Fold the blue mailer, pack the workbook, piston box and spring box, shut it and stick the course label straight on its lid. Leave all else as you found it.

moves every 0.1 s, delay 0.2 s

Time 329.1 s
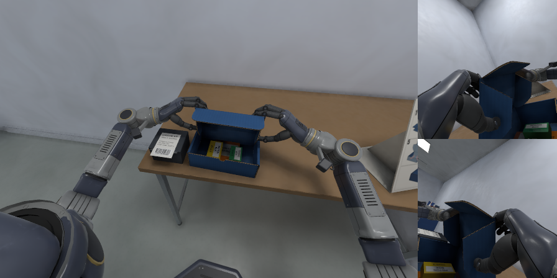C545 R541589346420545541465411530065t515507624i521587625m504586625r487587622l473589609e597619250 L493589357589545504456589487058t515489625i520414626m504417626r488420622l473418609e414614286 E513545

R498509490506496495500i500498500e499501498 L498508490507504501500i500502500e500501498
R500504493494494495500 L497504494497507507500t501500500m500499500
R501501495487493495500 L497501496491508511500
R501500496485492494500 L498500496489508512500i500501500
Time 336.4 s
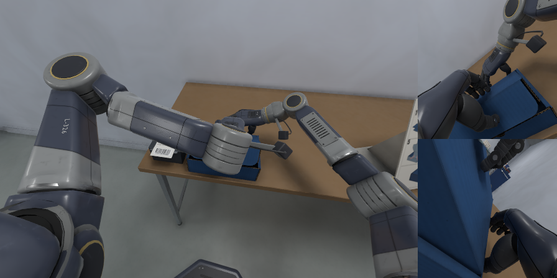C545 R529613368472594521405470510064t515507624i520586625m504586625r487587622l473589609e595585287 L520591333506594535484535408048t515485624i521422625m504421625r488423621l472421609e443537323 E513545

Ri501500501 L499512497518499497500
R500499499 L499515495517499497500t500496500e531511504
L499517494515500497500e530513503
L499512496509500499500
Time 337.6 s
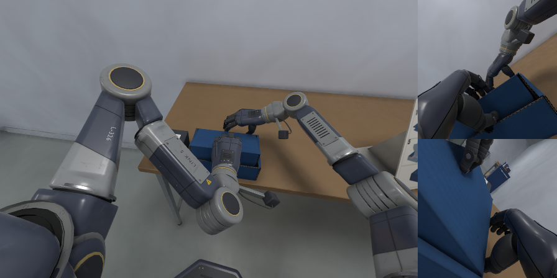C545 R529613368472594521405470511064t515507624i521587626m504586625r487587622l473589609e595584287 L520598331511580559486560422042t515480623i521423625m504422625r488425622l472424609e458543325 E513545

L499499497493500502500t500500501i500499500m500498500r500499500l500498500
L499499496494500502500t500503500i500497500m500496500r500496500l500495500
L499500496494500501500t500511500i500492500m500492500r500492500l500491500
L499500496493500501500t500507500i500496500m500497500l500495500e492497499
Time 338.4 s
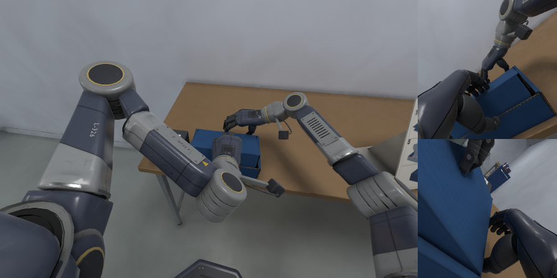C545 R529613367472594521405470510064t515507624i522586626m504586625r487587622l473589609e595584287 L519599327508590542484543411066t515492624i521410625m504411625r487413622l472412609e450542325 E513545

L499503496489500502500t500505500m500496500r500496500l500496499
L499507495487500503500i500503500e489503500
L499511495489500502500i500503501m500499501r500499500
L499513496492500501500
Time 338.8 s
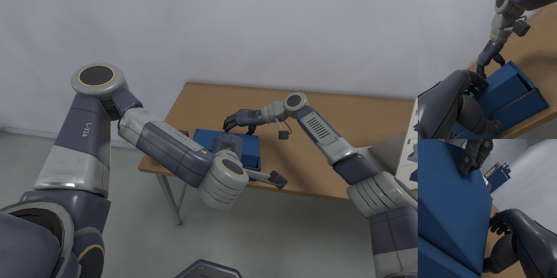C545 R529613367472594521405470510064t515507624i521586626m504586625r487587622l473589609e595584287 L519600326505596529483530406075t515497624i521407625m504406625r487409622l472408608e447543325 E513545

L499515497495500501500i500503501m500501501
L499514497497500501500i500503500
L500508498m500502500
L500503499m500503500
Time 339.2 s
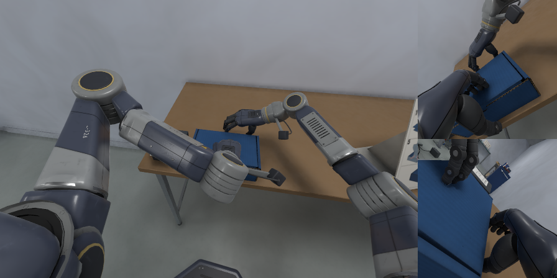C545 R529613368472594521405470510064t515507624i521586626m504586625r487587622l473589609e595585287 L518606324503598521483521404075t515497624i521409626m504404626r487409622l472408608e446547325 E513545

Lm500504500
Lm500504500
Lm500505500
Li501500500
Lm500505500
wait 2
Lm500505500
Li500499500
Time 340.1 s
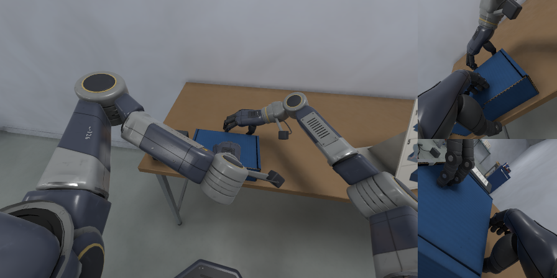C545 R529613368472594521405470510064t515507624i521586626m504586625r487587622l473589609e595584287 L519607324503598521483521404074t515497624i521409625m504407625r487409622l472408608e446547325 E513545

Lm500505501
Li499499500
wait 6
R506490505 L499493499
R512480510 L499484498m501504500
R516468507 L495479498500502499500m500500499e488487495
R519459500 L489477497501504499500
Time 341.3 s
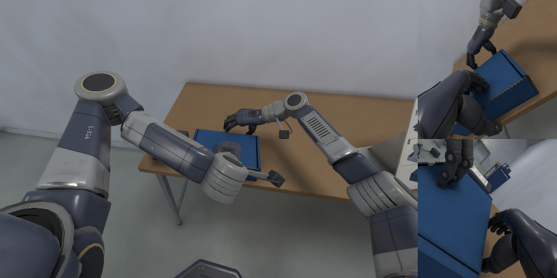C545 R531610369472594521405470510064t515507624i521586626m504586625r487587622l473589609e595582288 L518605324503598521483521404072t515497624i521409625m504411626r487409622l472408608e445546325 E513545

R522458493500502500500 L478475495502508499500m500498500
R523462487499504501500e519484490 L469475493503512499500
R522473476497509501500 L464475492504513499500e432511478
R520483464496514502500 L463474492504514498500e429529469
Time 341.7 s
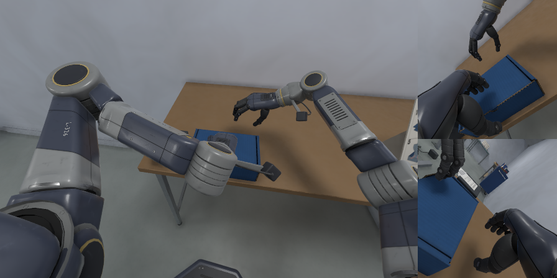C545 R541591368472594521406469513064t515507624i521586626m504586625r487587622l473589609e600573287 L509593322507597523472524407073t515497624i521409625m504409625r487409622l472408608e428540320 E513545

R521488458495516502500 L463474492504514498500e428533457
R521489456495516503500 L466476493504512499500
R520489456495516503500 L479486496502507500500
R521489457495516503500 L493495499501503500500
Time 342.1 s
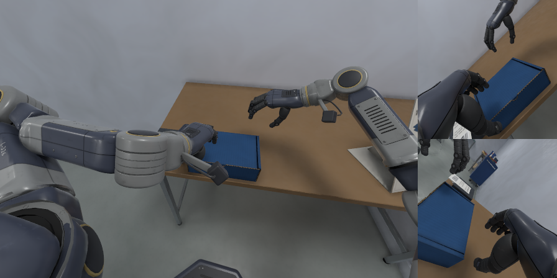C545 R551585351475594521413468537064t515507624i521586626m504586625r487587622l473589609e617576269 L494582319515595527454530416073t515497624i521409625m504409625r487409622l472408608e398552302 E513545

R522490458494516502500e521498455
R520491461495515502500e517496457 L501500500
R511494475497509501500
R502498491
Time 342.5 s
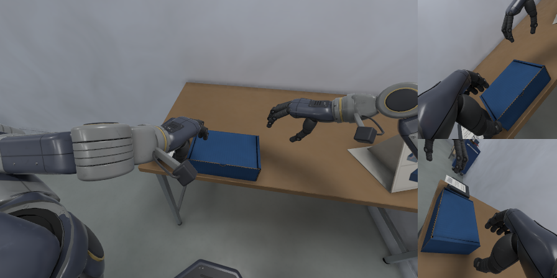C545 R559581335476595521424469557064t515507624i521586626m504586625r487587622l473589609e626577249 L492581319516595527452531418073t515497624i521409625m504409625r487409622l472408608e395555299 E513545

R499500499499500500500 L499500500
hold
B499500500
B493497506
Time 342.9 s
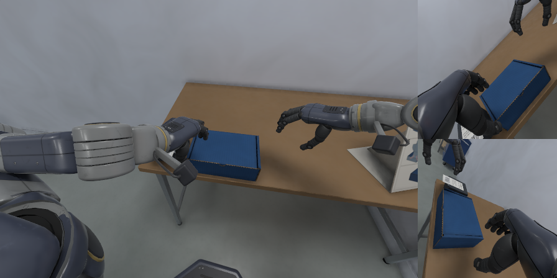C545 R561580331477595520428469562064t515507624i521586626m504586625r487587622l473589609e627576247 L492581319515595527452531418073t515497624i521409625m504409625r487409622l472408608e395555299 E513545

B481491516
B468484527
B458479535
B452476541
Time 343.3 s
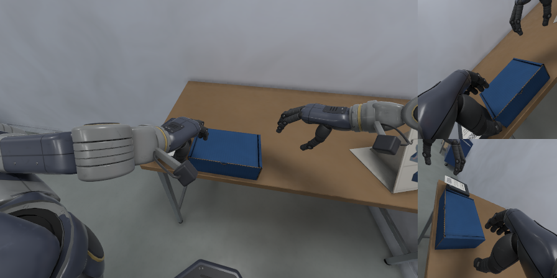C546 R561581330477595519427470562064t515507624i521586626m504586625r487587622l473589609e627576244 L492581318516595526452531418073t515497624i521409625m504409625r487409622l472408608e395554293 E513545

R501499499 B449475543
B450475543
B455477539
B463481532
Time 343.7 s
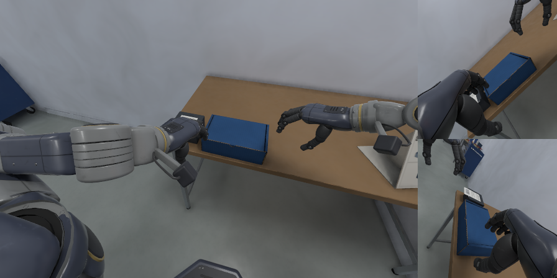C545 R561580331477595520427469562064t515507624i521586626m504586625r487587622l473589609e627576247 L492581319515595527452531418073t515497624i521409625m504409625r487409622l472408608e395555295 E513545

B474487523
B487494512
hold
hold
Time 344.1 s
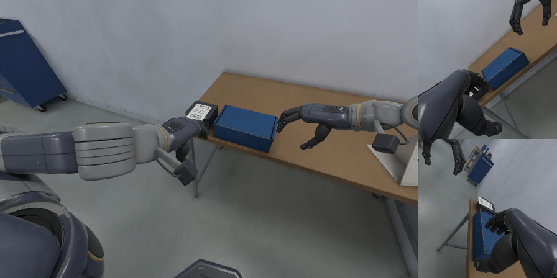C545 R561580332476595520428469561064t515507624i521586626m504586625r487587622l473589609e626576249 L492580320515595527452531418073t515497624i521409625m504409625r487409622l472408608e395555301 E513545

hold
hold
hold
hold
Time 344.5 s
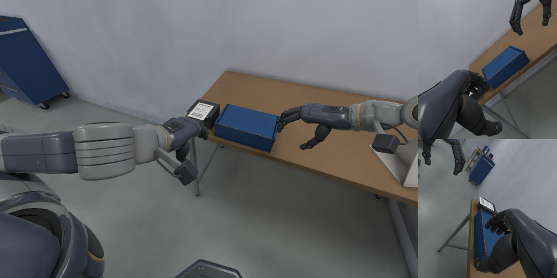C545 R561580331477595520427469562064t515507624i521586626m504586625r487587622l473589609e627576247 L492581319515595527452531418073t515497624i521409625m504409625r487409622l472408608e395555299 E513545

hold
L499500503501500500500t500498500i500501500m500501500
L497501519507497500500t500489500i500509500m500509500r500509500l500508501
L496501536512494499500t500487500i500512500m500512500r500512500l500511501
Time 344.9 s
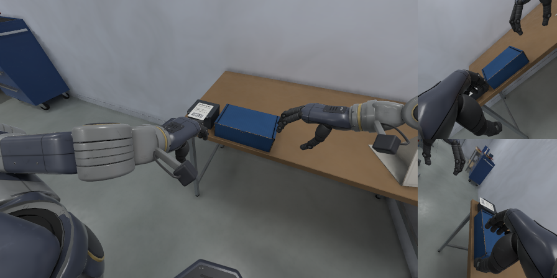C545 R561580331477595520427469562064t515507624i521586626m504586625r487587622l473589609e627576247 L492581319515595527452531418073t515497624i521409625m504409625r487409622l472408608e395555299 E513545

L495502543514493499500t500487500i500512500m500512500r500512500l500513500e497513499
L494502545516493499500t500489500i500512500m500512500r500512500l500511500e499513500
Re500501500 L495502546516493499500t500491500i500505500m500505500r500505500l500505500e501517501
L495502545516493499500t500498500i500505500m500506500r500505500l500505500e505520504
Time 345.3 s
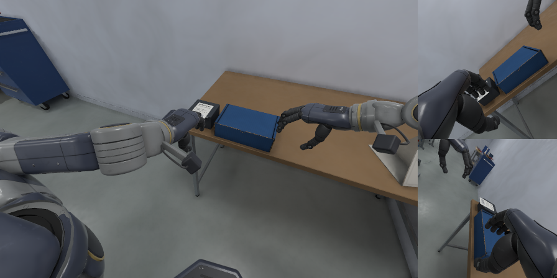C545 R561580331477595520427469562064t515507624i521586626m504586625r487587622l473589609e627576247 L490581336513589544459546421047t515484624i521422625m504422626r487421622l472421609e394560298 E513545

L495503545516493499500t500498500i500504500m500504500r500504500e504523504
L495503545516493499500i500502500m500502500e506523505
L496503545516493499500t501489498i500506499m500503499e509522507
L496503546516493499500t500498500i500502500m500501500e510524507
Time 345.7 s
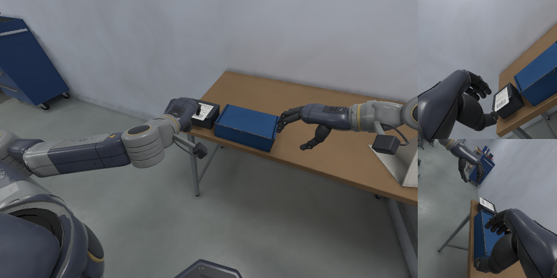C545 R561580331477595520427469562064t515507624i521586626m504586625r487587622l473589609e627576247 L487582360507573567469566432034t515478624i521429625m504429626r487429622l472427609e397569300 E513545

L496503546516493499500t501492499i500506499m500503499e512526507
L496503542514494499500t500504501i500498500m500499500e514523507
L498502525509497499500e509514504
L499500507
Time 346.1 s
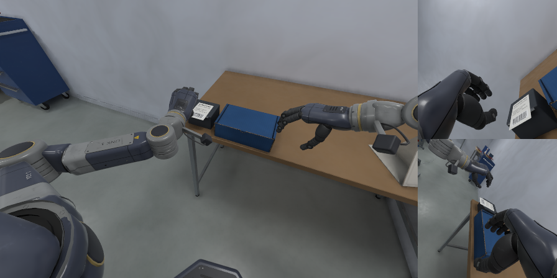C545 R561580331477595520427469562064t515507624i521586626m504586625r487587622l473589609e627576247 L485583381500556583476580445024t515472624i521434625m504431625r487429622l472427609e402579303 E513545

hold
hold
hold
hold
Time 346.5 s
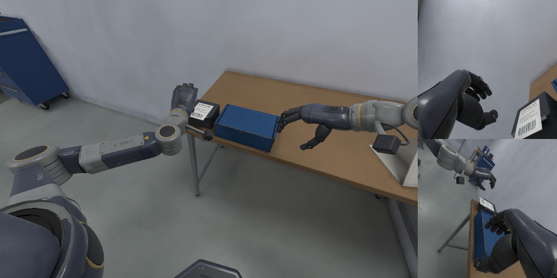C545 R561580331477595520427469562064t515507624i521586626m504586625r487587622l473589609e627576247 L485583383500554584477582448031t515476624i521430625m504430625r487429622l472427609e403580303 E513545

L499499500
hold
L499498499
hold
hold
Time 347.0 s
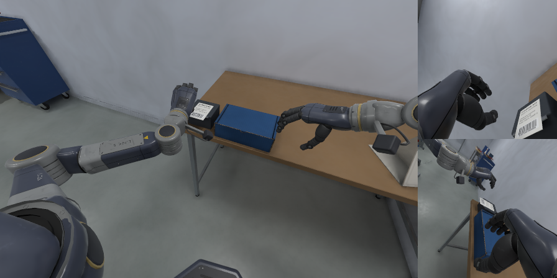C545 R561580331477595520427469562064t515507624i521586626m504586625r487587622l473589609e627576247 L485583383500554584477582448031t515476624i521430625m504430625r487429622l472427609e402580303 E513545

hold
L500517498500499500500
L500535497e504522494
L500541497e504522493
L501538499e505521493
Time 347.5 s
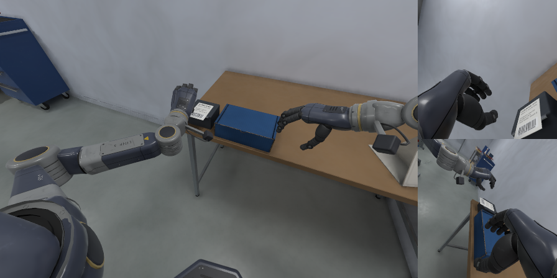C545 R561580331477595520427469562064t515507624i521586626m504586625r487587622l473589609e627576247 L485589383499554584477582447031t515476624i521430625m504430625r487429622l472427609e403585302 E513545

L504529506e508516499
L506518512i500499500r500501500l500501500e511508506
L507509514t500495499i500501500m500501500e511502509
L506503513t500499500
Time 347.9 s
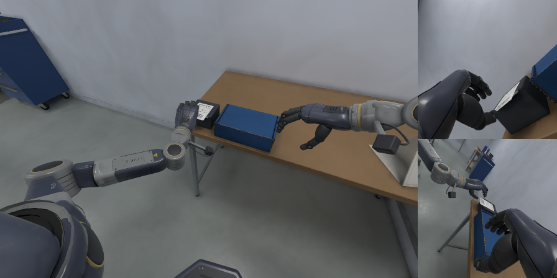C545 R561580331477595520427469562064t515507624i521586626m504586625r487587622l473589609e627576247 L487604386499554584477582447031t515476624i521430625m504430625r487430622l472427609e406592301 E513545

L503500507t500496500
Lt500493499i500503500m500502500
Lt500502500i501500500m499500500
Lt500501500i500502500m500502500r500502500l500503500
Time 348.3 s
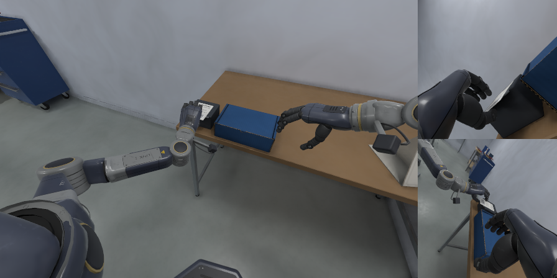C545 R561580331477595520427469562064t515507624i521586626m504586625r487587622l473589609e627576247 L488605389499554584477582447026t515472624i521432625m504431625r487430622l472428609e409592303 E513545

Lt500499500i500501500m500501500
Lt500500501m500502500
Lt500497500i500501500
Lt500499500i500502500m500503500r500503500l500502500
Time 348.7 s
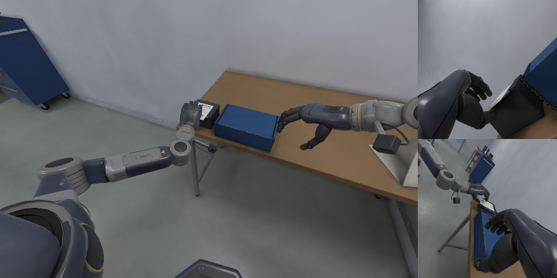C545 R561580331477595520427469562064t515507624i521586626m504586625r487587622l473589609e627576247 L488605389499554584477582447023t515471624i521433625m504432625r488432622l472431609e409592303 E513545

Lt500497499i500501500m500501500
L499499498t500493498i500503499m500501499r500505500l500504500
Lt500500501i500501500m500501500
L499499498t500499500r500504500l500504500
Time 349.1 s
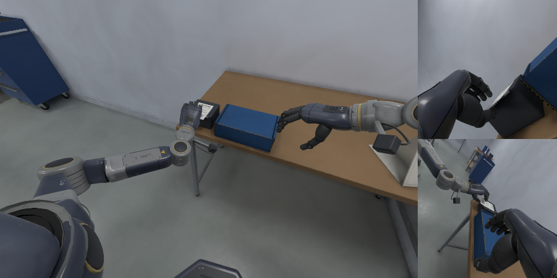C545 R561580331477595520427469562064t515507624i521586626m504586625r487587622l473589609e627576247 L488605389499554584477582447020t515469624i521435625m504434625r488435622l472433609e409592303 E513545

Lt500502501i500500501m500502501r500503500
L500498499t500497500i500503500m500504500r500505500l500505500
L500497499i500504500m500505500
L500496499t500497500i500505500m500505500r500506500l501505500
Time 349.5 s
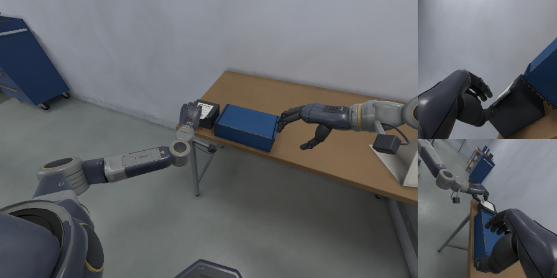C545 R561580331477595520427469562064t515507624i521586626m504586625r487587622l473589609e627576247 L488605389499554584477582447017t515468624i521436625m504436625r488439622l472437609e408592303 E513545

Lt500497500i500504500m500505500r500506500l501505500
L500497500t500497500i500504500m500505500r500506500l500505500
Lt500497500i500505500m500505500l500505500
Lt499497500m500505500
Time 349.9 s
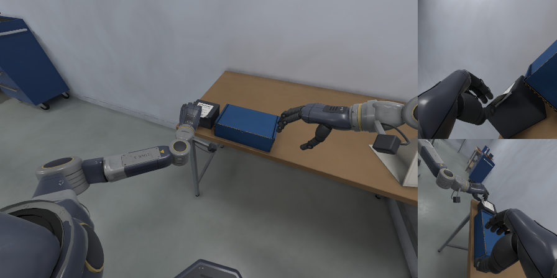C545 R561580331477595520427469562064t515507624i521586626m504586625r487587622l473589609e627576247 L488604389499554584477582447008t515464624i521441625m504442625r487446622l473443609e408591303 E513545

Lt499497500i500505500m500505500
Lt500496500i500505500
Lt500496500
Lt500498499i500501499r500501499l500503500
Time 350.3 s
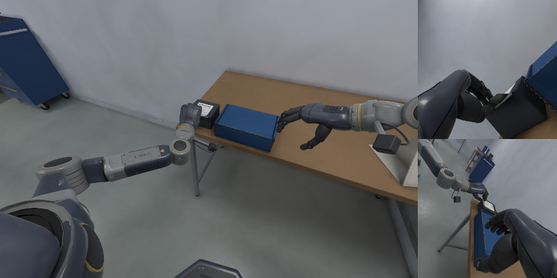C545 R561580331477595520427469562064t515507624i521586626m504586625r487587622l473589609e627576247 L488603389499554584477582447000t515462624i521446626m504448626r487449622l472447609e408591304 E513545

L499499500t501493497i500503498m500503498r500502499l500504500
L500494501t501488495i500506497m500504497
L501488502t501485495i500507498m500504498
L502486503
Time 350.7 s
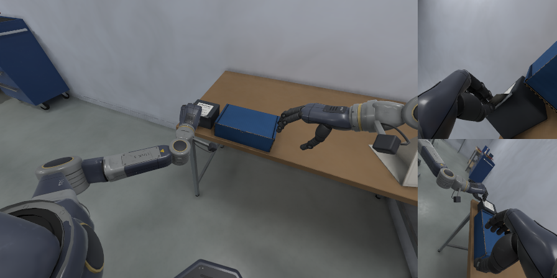C545 R561580331477595520427469562064t515507624i521586626m504586625r487587622l473589609e627576247 L488602390499554584477582447000t515461624i521448625m504449625r487450621l472451609e408591304 E513545

L502485504m501505498r500501500
L502485504t501488495i499506497e502490507
L502486504e502489507
L501486503i499507497r500501500e503491506
